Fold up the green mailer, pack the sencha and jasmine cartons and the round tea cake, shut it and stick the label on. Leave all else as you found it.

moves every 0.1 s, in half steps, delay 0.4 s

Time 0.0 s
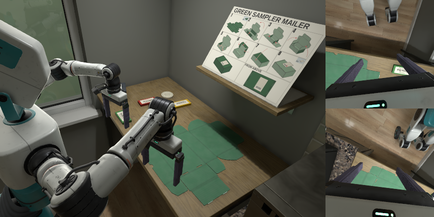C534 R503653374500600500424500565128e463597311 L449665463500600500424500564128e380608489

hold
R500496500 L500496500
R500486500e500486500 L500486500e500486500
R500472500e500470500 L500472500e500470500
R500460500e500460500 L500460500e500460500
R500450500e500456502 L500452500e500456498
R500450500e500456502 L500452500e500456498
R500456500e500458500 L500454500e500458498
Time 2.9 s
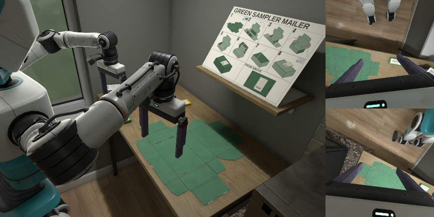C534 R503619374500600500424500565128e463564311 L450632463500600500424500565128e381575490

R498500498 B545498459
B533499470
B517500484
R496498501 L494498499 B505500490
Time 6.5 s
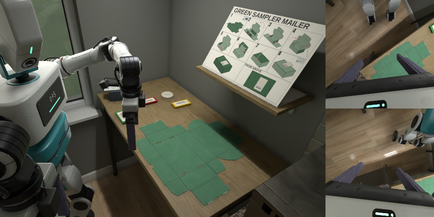C534 R448619299500600500497500600128e375564287 L478632399500600500497500600128e451575468

R575576595523466451460e491572472 L579530534453452502460
R567582593519450451465 L590532540449446501460
R553582591510440453500 L590532542447444501460
R541580591501434458500 L583530545447444503472
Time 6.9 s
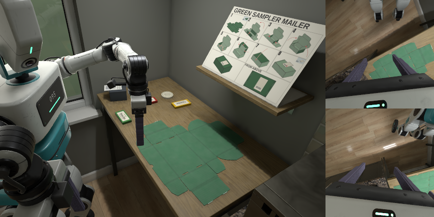C534 R457626310516598506492495600099e375570284 L485635402501599486483514597088e453579478

R531576589495432460500 L566532552446444509500
R523574589488430463500 L551534556447444513500
R514570592482430462500 L543532556449444515500
R509566595480432464500 L537532555448444517500e446550565
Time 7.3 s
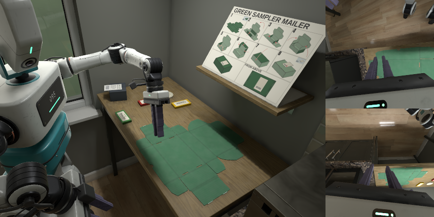C534 R471644330543585530456491589045e374584278 L504642410512587453448546572007e451593502

R505562596478434464500 L524528547447448523500
R503556598476436463500 L514522537444452527500
R499550597474436463500 L505518527444456529500
R497544597472438463500 L500516522444458531500
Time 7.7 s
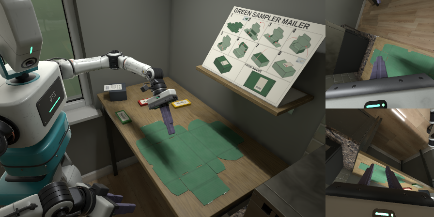C534 R477660350545576547417515554045e386598275 L516649422531565431422559521000e441609521

R500534591472446461500 L500510514441460534500
R506526582475454459500 L501506508441464536500
R515514562480472462500 L502504502441468536500
R521508540488490467500 L502502498441468536500
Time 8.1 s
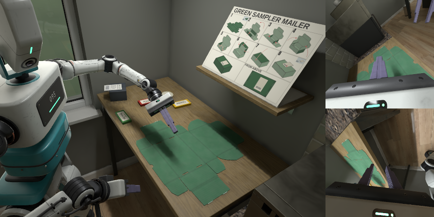C534 R477673372539573555411545503045e401620279 L520654430548543424414539467000e430618531

R515524521495498481500 L505502497440470538500
R505544507 L511502496440470538500
R502532500 L517502497438472538500
L523502498438472538500
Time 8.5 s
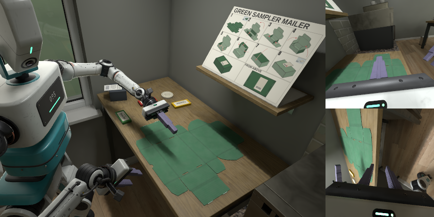C534 R479679390542572555433566465045e413636288 L520656433561523424423493436000e423627533

L526506501440472540500
L531506499440470540500
L536510502440470538500
L542512505440468538500
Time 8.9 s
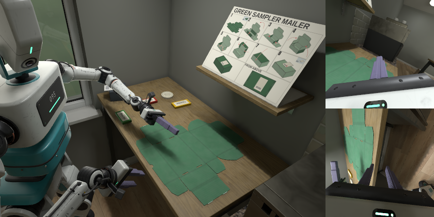C534 R481685393548569554439570463045e412641291 L522656432573510432448443436000e421637530

L545514510440466538500
L547518512442466538500
L551522519444464539500
L553524524446462539500
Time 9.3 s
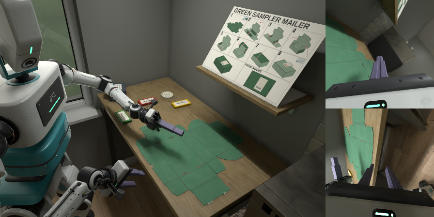C534 R481685393548569554439570463045e412641291 L529658432584506446484408464000e421646523

L554524530448460540500
L553524534450458542500
L548526541452458544500
L543526546455458547500
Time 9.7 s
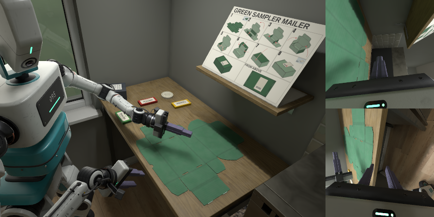C534 R481685393548570554439570463045e412641291 L540662435593513466517402509000e425653513

L536522549455458549500
L528518550455460549500
L514512545456468551500
L501502541456474553500
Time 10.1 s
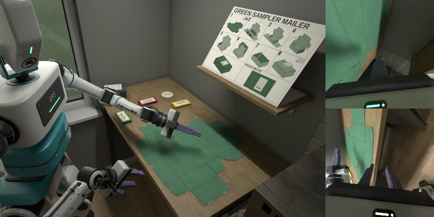C534 R481685393548570554439570463045e412641291 L551668443593534487536423553000e432654501

L494496532459480548500
L492500523465484538500
L493524515477490526500
L496550509487494516500
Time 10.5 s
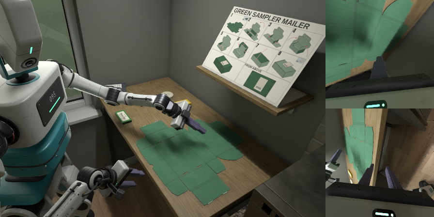C534 R481685393548569554439570463045e412641291 L557672453576565495538462584000e442646493

L499560504
L501554504
L500532502500500500500
L500510500
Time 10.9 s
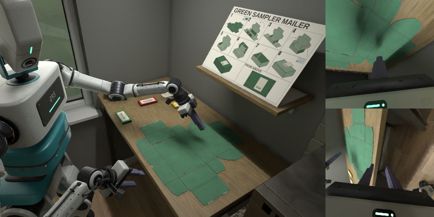C534 R481685393548569554439570463045e412641291 L556674459555582483533497594000e448636490

hold
hold
L500518500
L502534500
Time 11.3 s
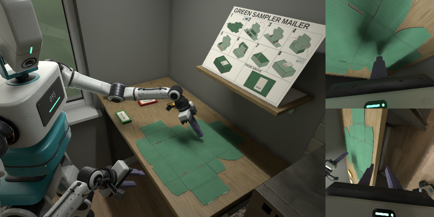C534 R481685393548569554439570463045e412641291 L556684460553583482532500595000e448639488

L502534498
L498522498
L493516495
L484516489
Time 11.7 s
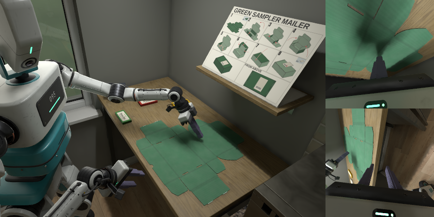C534 R481685393548569554439570463045e412641291 L556687460553583482532500595000e447639488

R500502500 L469516478
L459516468
L455516466e479528513
L454516463
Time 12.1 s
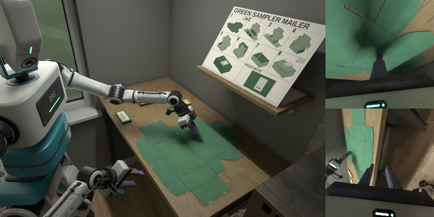C534 R481685393548569554439570463045e412641291 L556691459554582482532500595000e447641487

L454516463
L452516463
L451516465
L453516465
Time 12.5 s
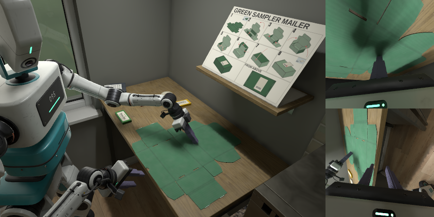C534 R481685393548569554439570463045e412641291 L548690453555582482532499595000e442647490

L461510469
L466502476
L473490493
L479478517
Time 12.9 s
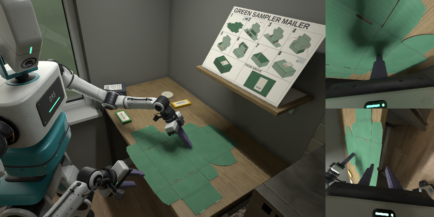C534 R481685393548569554439570463045e412641291 L539691446555582482532499595000e438652491

L474478544
L466488563
L467492561
L473494550
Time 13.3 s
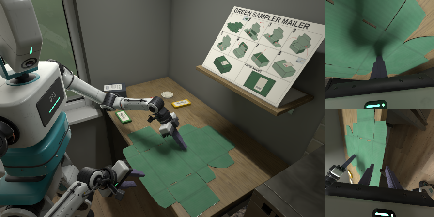C534 R481685393548569554439570463045e412641291 L533689443554583482532500595000e435655492

L485498528
hold
L500500500
hold
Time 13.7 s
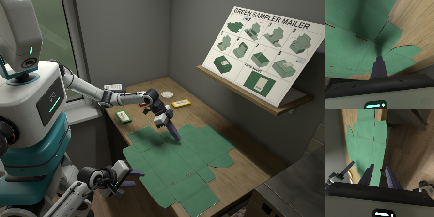C534 R481685393548569554439570463045e412641291 L526686455553583482532500595000e430656502

R502502500 L498502500
R518514499500498498500 L499514496500496500500
R535528500500496498500 L497528491500494500500
R537534507500496500500 L499530494
R534526516 L500524498
